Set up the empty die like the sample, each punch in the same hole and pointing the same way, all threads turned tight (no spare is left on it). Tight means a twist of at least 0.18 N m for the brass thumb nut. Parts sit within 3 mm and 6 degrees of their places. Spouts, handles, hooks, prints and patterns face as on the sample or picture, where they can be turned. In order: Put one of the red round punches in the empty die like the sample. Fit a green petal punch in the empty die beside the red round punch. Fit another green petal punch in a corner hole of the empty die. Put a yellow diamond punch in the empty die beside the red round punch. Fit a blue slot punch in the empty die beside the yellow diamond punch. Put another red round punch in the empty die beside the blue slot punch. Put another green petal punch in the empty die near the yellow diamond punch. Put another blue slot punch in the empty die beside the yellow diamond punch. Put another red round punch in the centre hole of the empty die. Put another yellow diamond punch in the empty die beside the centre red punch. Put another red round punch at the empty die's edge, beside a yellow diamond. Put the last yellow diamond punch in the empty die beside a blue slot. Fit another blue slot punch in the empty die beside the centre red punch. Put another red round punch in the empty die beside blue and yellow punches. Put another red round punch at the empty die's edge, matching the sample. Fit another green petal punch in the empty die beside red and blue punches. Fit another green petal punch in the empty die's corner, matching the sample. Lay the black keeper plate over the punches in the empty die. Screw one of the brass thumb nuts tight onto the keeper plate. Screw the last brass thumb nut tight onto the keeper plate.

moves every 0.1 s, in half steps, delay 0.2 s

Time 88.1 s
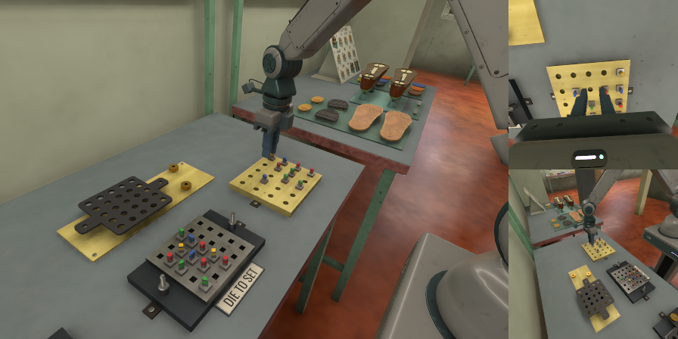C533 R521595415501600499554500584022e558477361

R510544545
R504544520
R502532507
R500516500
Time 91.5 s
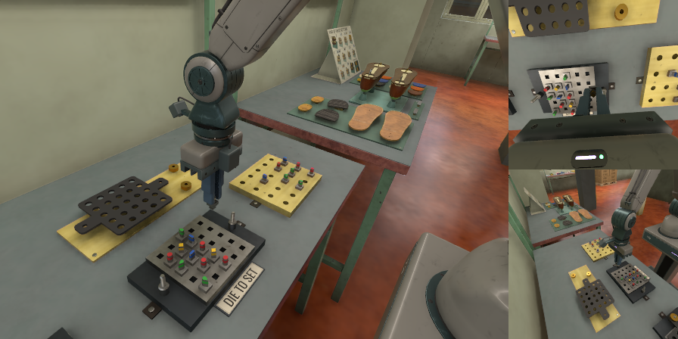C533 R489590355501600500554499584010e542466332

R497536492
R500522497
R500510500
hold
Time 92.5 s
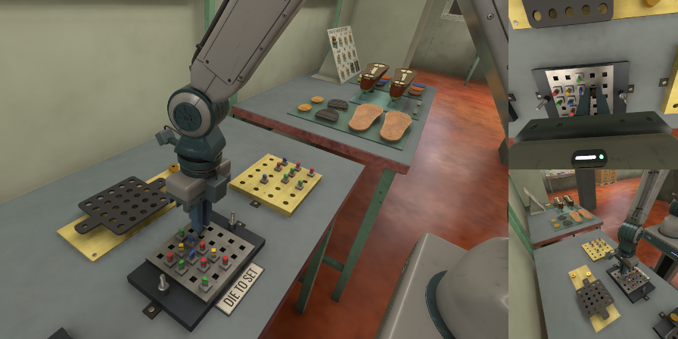C533 R485599348501600500554499584010e535470331

R501510501
R501512501
R500512500e496506510
R500510500
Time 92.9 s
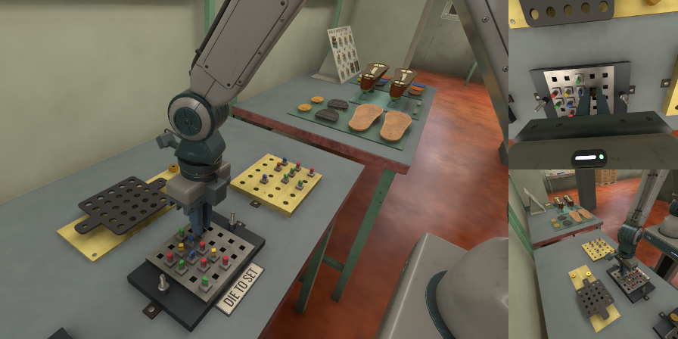C533 R485601348501600500554499584010e534471332

R500506500
hold
hold
hold
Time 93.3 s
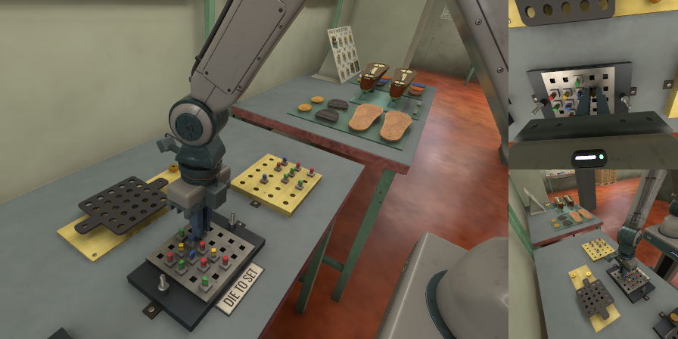C533 R485603348501600500554499584010e533472333

R500500500500500500510
R500500500500500500507
hold
hold
R500498500
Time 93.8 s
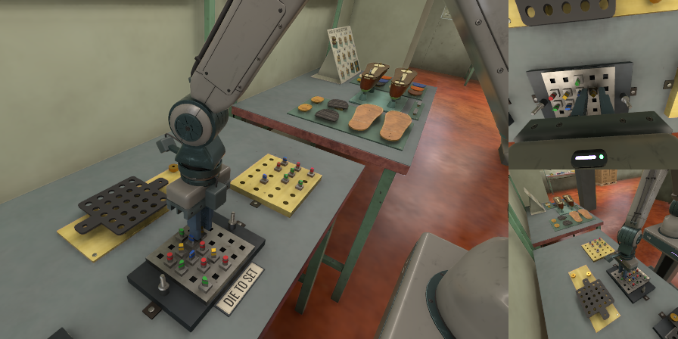C533 R485603348501600500554499584018e533472333

R500488500
R503476503500500500505
R508462512
R517456526
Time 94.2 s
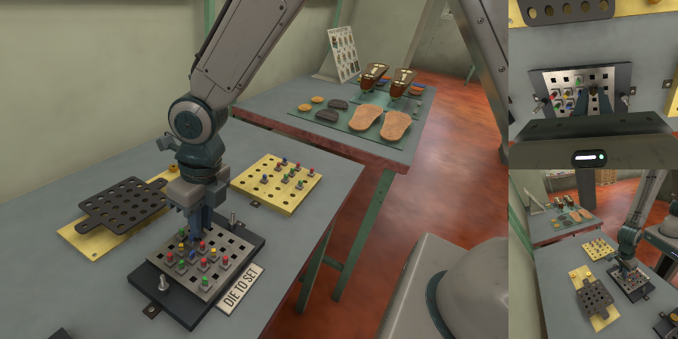C533 R485601348501600500554499584021e534472333

R532466554
R548482577
R556496593
R559502595
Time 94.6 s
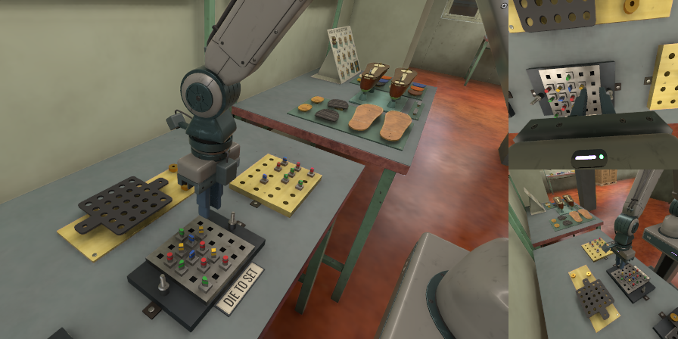C533 R490594356501600500554499584022e540468333

R560506597
R560506597
R560506597
R557506594
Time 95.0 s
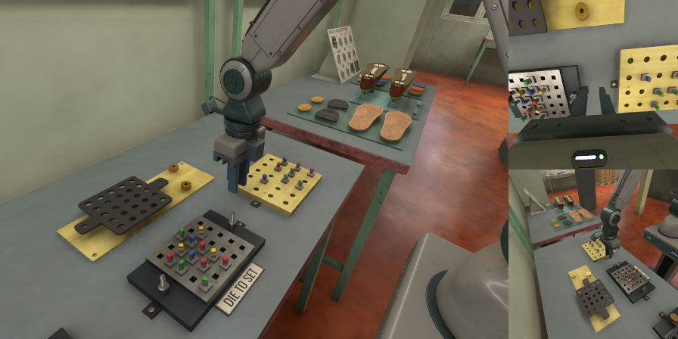C533 R503594376501600500554500584022e548468342

R556514587
R548524575
R532538551
R517544529
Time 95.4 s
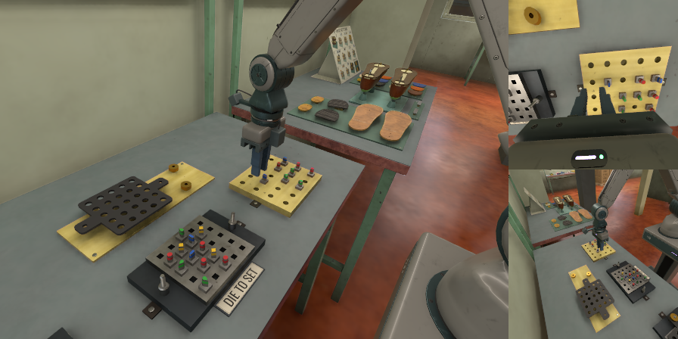C533 R515597395501600499554500584022e554472352

R506538511
R503526503
hold
R499504499
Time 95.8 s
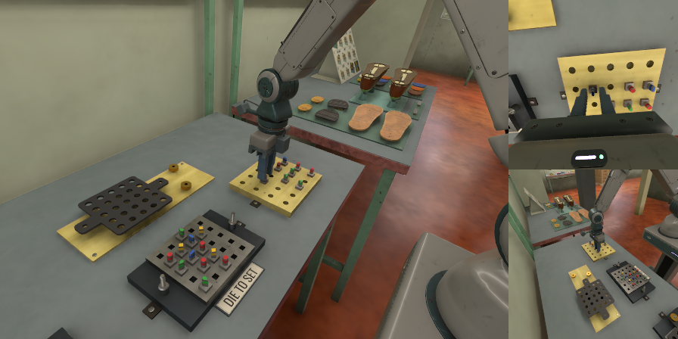C533 R518605400501600499554500584022e555477359

hold
hold
R500500500500500500478
hold
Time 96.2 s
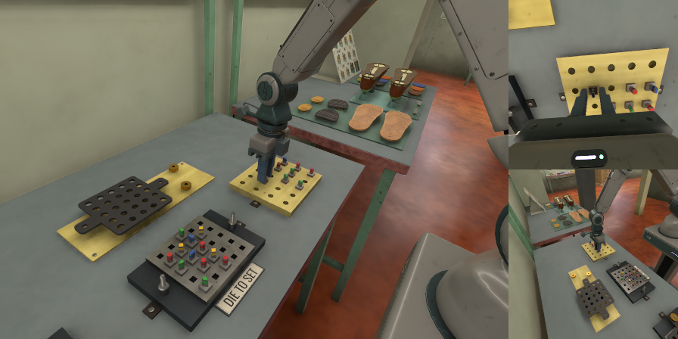C533 R518606400501600500554500584022e554478360

hold
hold
R500498500
R500488500
R500476500
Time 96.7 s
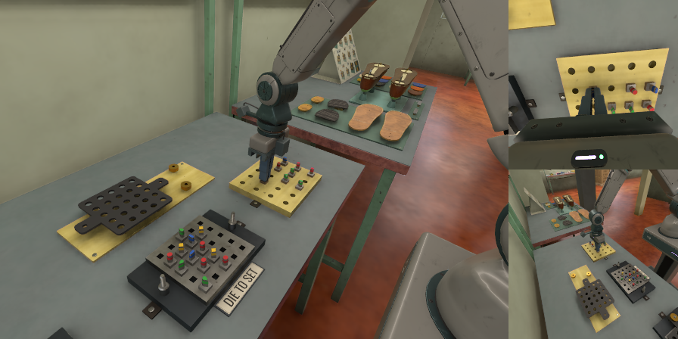C533 R518606400501600500554500584004e554478360

R501460499
R498446493500498500500
R488436472500484500500
R475438450500468500500
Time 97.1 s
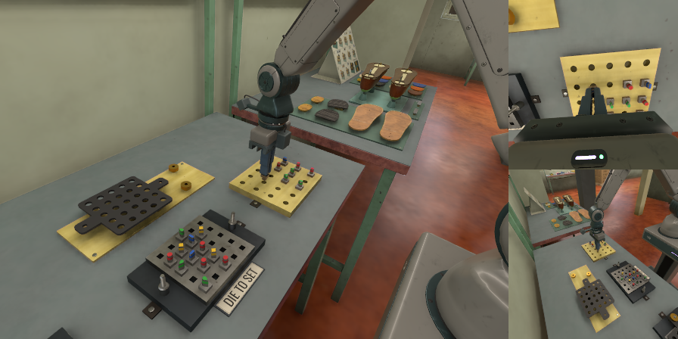C533 R518600400501600500554500584004e555476358

R463460428500444500500
R457482411499426499500
R452496404500416500500
R452498401500414500500
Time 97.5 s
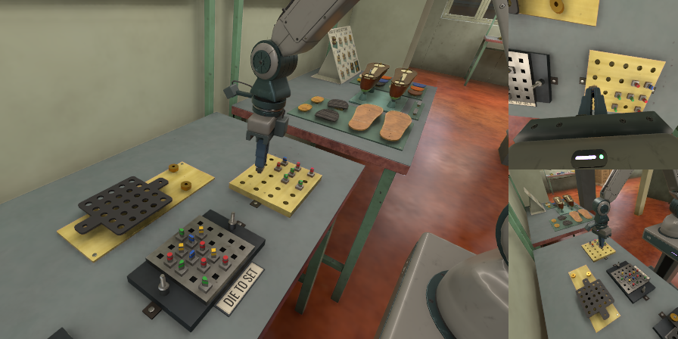C533 R512589388501600500527500596004e558468349

R454500403500414500500
R454500403500414500500
R454500403500414500500e487500491
R455502404500418500500
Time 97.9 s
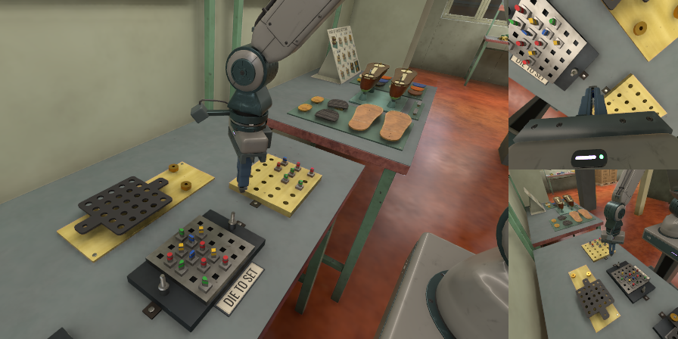C533 R502589368501600500465500594004e556466344

R457510414499430501500
R465522426497448500500
R478536453499472499500
R489542476500490500500
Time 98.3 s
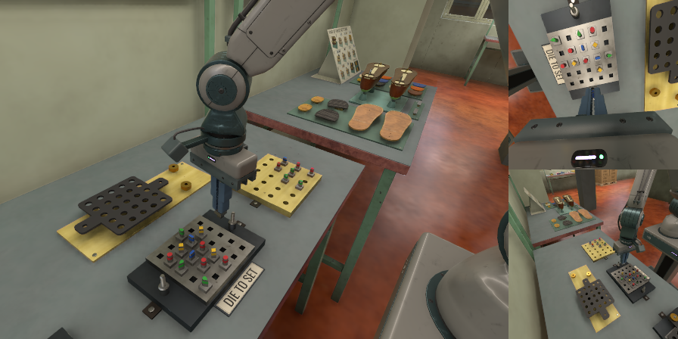C533 R493591349501600501421500561004e552466342

R497536492
R499524499
hold
hold
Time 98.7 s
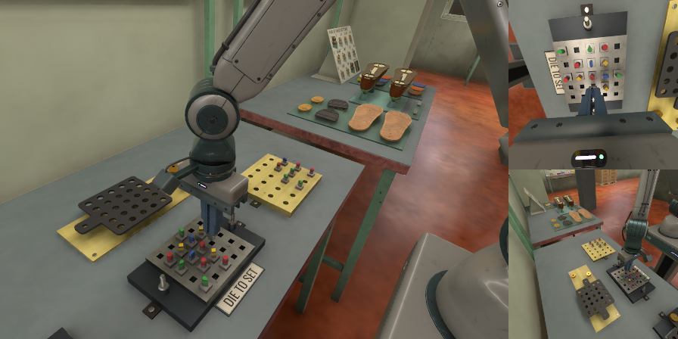C533 R491598344501600500416501554004e545470343

R501500501
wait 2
R500502500
R500504500
R500508500
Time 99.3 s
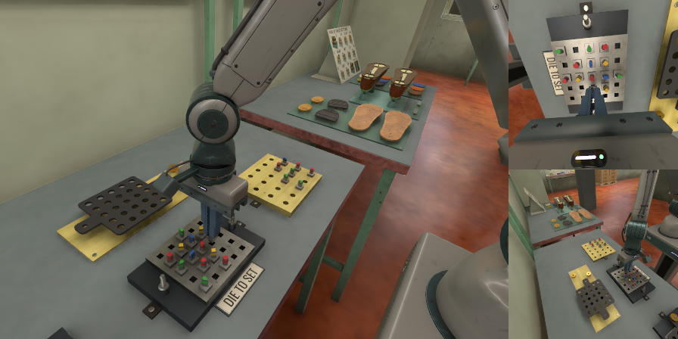C533 R491599344501600501416500555004e544471343

R501510501
R501512501
R500512500
R500510500
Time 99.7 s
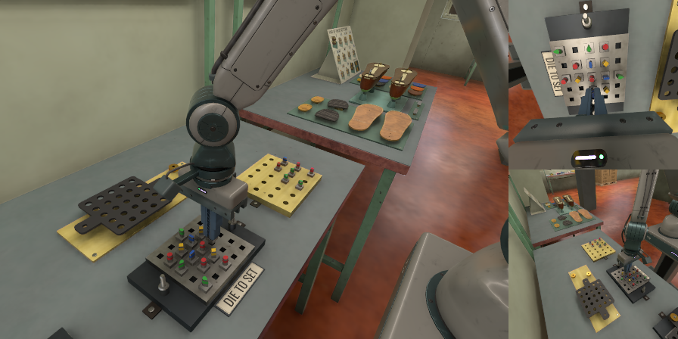C533 R491601344501600501416501555004e543472344

R500506500
hold
hold
hold
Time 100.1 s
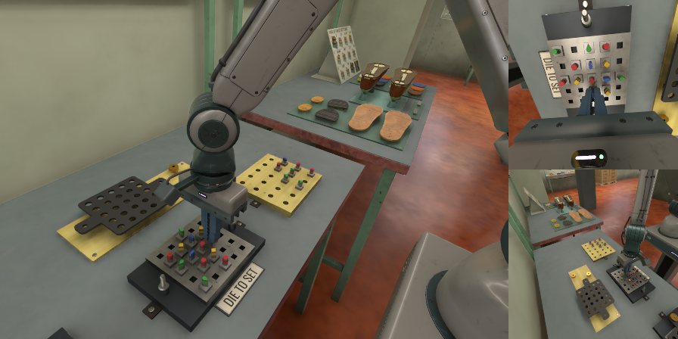C533 R491603344501600501416500555004e542473344

R500500500500500500510
hold
hold
hold
R500494500
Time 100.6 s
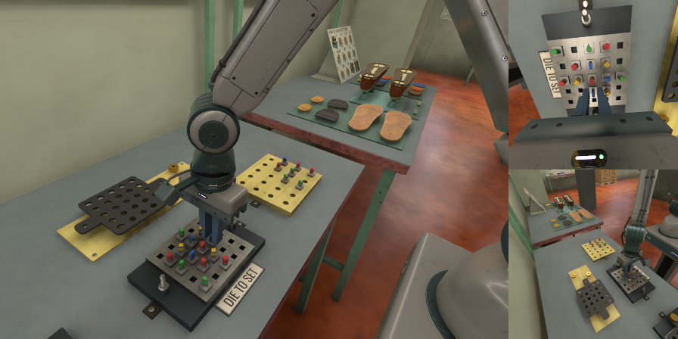C533 R491603344501600501416500555014e542473344

R500486500
R502474504500500500508
R508460512500502500500
R518458533500510500500
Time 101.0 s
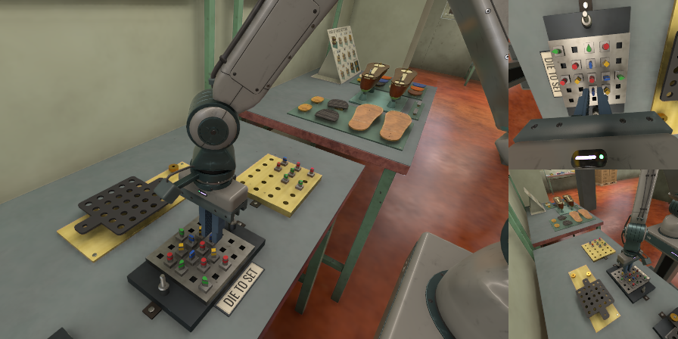C533 R491601344501600501416501555019e543472344

R532470560500524500500
R541486582500542500500
R546496592500558500500
R549502594500568500500
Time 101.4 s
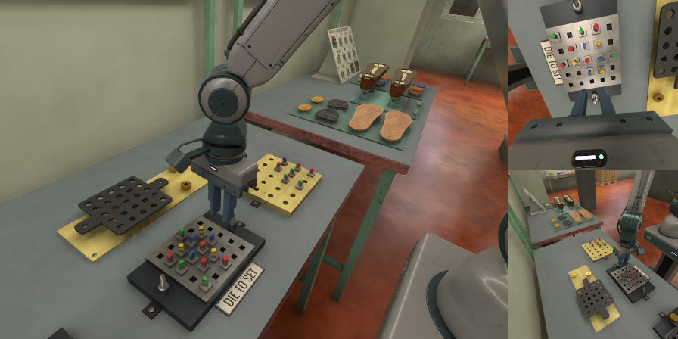C533 R496594353501600501423500564022e550468344

R550504596500572500500
R549504597500572500500
R549504597500572500500
R549504597500572500500
